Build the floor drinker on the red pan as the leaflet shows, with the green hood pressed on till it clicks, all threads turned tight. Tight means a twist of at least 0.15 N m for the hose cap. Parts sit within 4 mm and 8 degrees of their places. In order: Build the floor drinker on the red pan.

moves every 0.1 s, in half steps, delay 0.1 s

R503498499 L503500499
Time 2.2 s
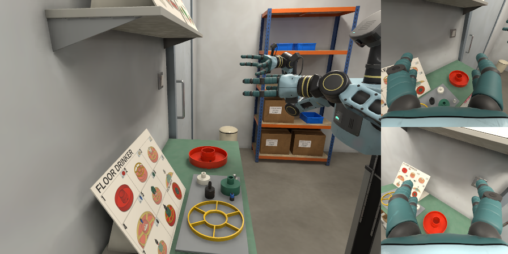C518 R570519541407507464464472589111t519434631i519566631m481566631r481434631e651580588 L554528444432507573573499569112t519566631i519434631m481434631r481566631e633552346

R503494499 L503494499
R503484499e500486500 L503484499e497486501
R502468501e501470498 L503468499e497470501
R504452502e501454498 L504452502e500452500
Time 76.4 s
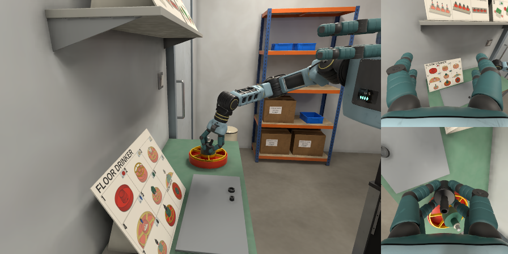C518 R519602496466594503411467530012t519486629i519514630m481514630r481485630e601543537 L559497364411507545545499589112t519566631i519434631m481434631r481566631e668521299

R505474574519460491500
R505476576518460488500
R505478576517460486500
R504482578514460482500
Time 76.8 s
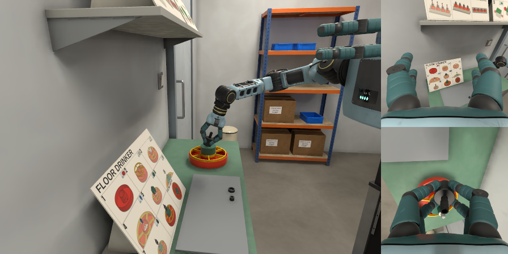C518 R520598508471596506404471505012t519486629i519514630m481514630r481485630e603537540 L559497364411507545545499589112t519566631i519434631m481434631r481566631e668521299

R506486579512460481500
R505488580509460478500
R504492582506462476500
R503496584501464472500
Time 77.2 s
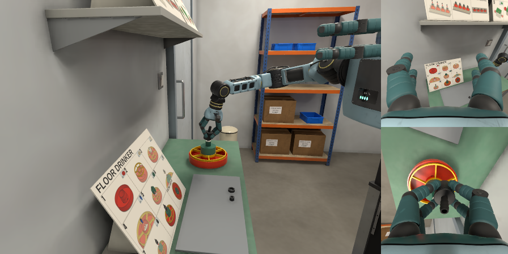C518 R520596522482598506403483481012t519486629i519514630m481514630r481485630e603534541 L559497364411507545545499589112t519566631i519434631m481434631r481566631e668521299

R503502584497466472500
R504504573494470473500
R502506555494478478500
R503504534496486483500
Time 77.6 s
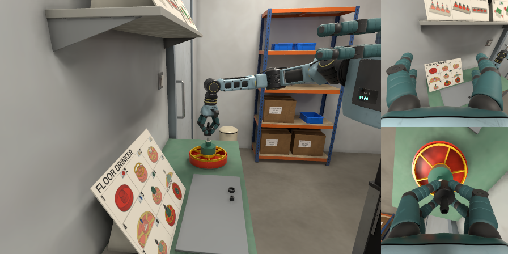C518 R521597535496600501407497464012t519486629i519514630m481514630r481485630e599536538 L559497364411507545545499589112t519566631i519434631m481434631r481566631e668521299

R504502517
Rt499516493i501473486m501474486r501527485
hold
hold
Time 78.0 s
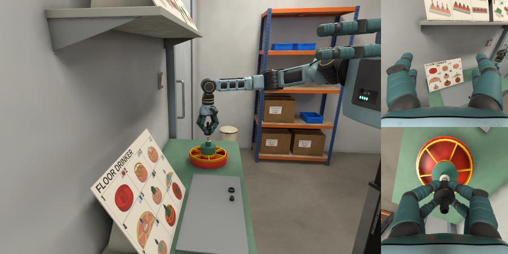C518 R521597537501600500408501462012t519486629i519514630m481514630r481485630e597537536 L559497364411507545545499589112t519566631i519434631m481434631r481566631e668521299

hold
R505516493i501473486m501474486r501527485
R505532489i501473486m501474486r501527485
R507542488i501473486m501474486r501527485
R505538493i501473486m501474486r501527485
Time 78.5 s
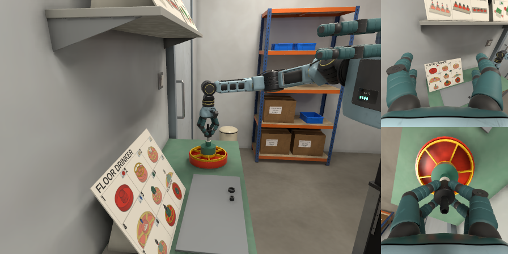C518 R521601536501600500408501462012t519486629i519514630m481514630r481485630e597538536 L559497364411507545545499589112t519566631i519434631m481434631r481566631e668521299

R504532495i501473486m501474486r501527485
R503526497i501473486m501474486r501527485
Ri501473486m501473486r501527485
R503506499i501473486m501473486r501527485
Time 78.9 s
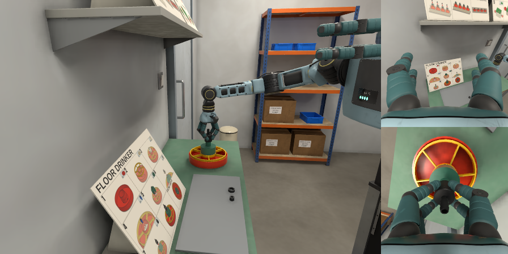C518 R521607535501600500408501462012t519486629i519514630m481514630r481485630e597540535 L559497364411507545545499589112t519566631i519434631m481434631r481566631e668521299

Ri501473486m501474486r501527485
Ri501473486m501474486r501527485
Rt499514494i501477488m501477488r501524487
Rt499510496i502482492m502482492r501519491
R502500501500524500500t499512495i502479490m502479490r501522489
R502500501500566500500t499514494i501476488m501476488r501525487
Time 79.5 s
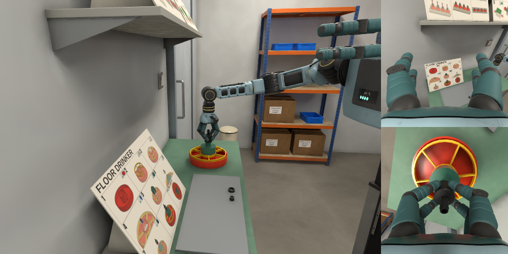C518 R521607535500600500407501464012t519486630i519514630m481514630r481485630e597540535 L559497364411507545545499589112t519566631i519434631m481434631r481566631e668521299

R502500501500606500500t499517493i501473486m501473486r501527485e496500498
R502500501500628500500i501473486m501474486r501527485
R502500501500636500500i501474486m501474486r501527485
R502500501499638502500i502474486m502474486r501527485
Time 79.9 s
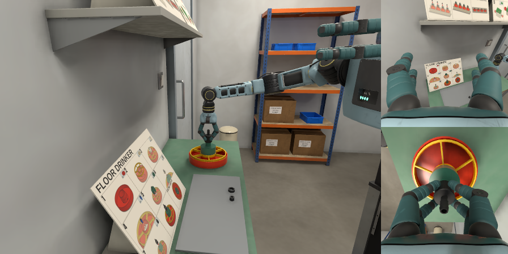C518 R521607535501600500404501529012t519486630i519514630m481514630r481485630e597541535 L559497364411507545545499589112t519566631i519434631m481434631r481566631e667521299

R502500501499638502500i502474486m502474486r502527485
R502500501499638502500i502474486m502474486r502527485
R502500501500640500500i502474486m502474486r502527485
R502500501500640500500i502474486m502474486r502527485
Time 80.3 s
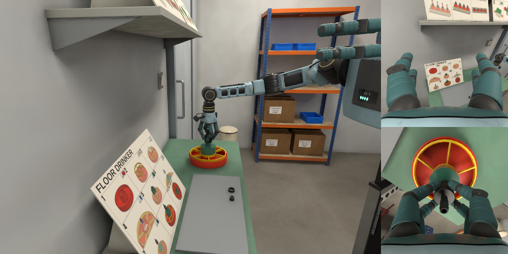C518 R521607535500600499455501589012t519486630i519514630m481514630r481485630e597542535 L560497364411507545545499589112t519566631i519434631m481434631r481566631e667521299

R502500501500640500500i502474486m502474486r502527485e499502497
R501500503500638500500i502474486m502474486r502527485
R501500503500638500500i502474486m502474486r502527485
R501500503502638501500i502474486m502474486r502527485
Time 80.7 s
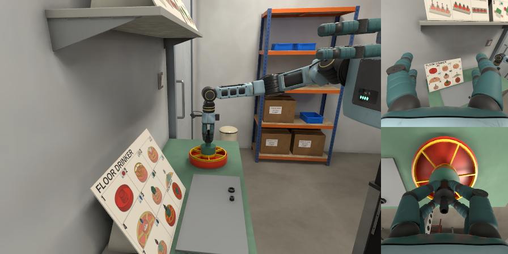C518 R521607535500600499534501594012t519486630i519514630m481514630r481485630e597542534 L560497364411507545545499589112t519566631i519434631m481434631r481566631e668521299

R501500503502640501500i502474486m502474486r502527485
R502500501502640501500i502474486m502474486r502527485
R501500503500614500500i502474486m502473486r502527485
R501500503500572500500i502474486m502473486r502527485
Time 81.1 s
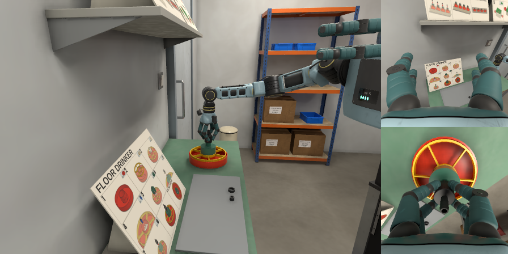C518 R521607535500600500590500543012t519486630i519514630m481514630r481485630e598544534 L560497364411507545545499589112t519566631i519434631m481434631r481566631e668521299

Ri502474486m502473486r502527485
Ri502474486m502473486r502527485
Ri502474486m502473486r502527485
Ri502474486m502473486r502527485
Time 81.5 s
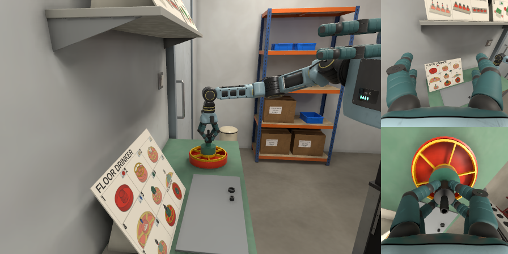C518 R521607535500600500596500529012t519486630i519514630m481514630r481485630e598544533 L560497364411507545545499589112t519566631i519434631m481434631r481566631e668521299

Rt499512495i501479490m501479490r501521490
R501500503500496500500t500504498i501493497m501493497r501508497
R501500503500494500500t500499500i500501500m500501500r500499500
R501500503500492500500t500497500i500503500m500503500r500497500
R501500503500484500500t500495500i500504500m500504500r500495500
R501500503499448502500t500491500i500508500m500508500r500492500
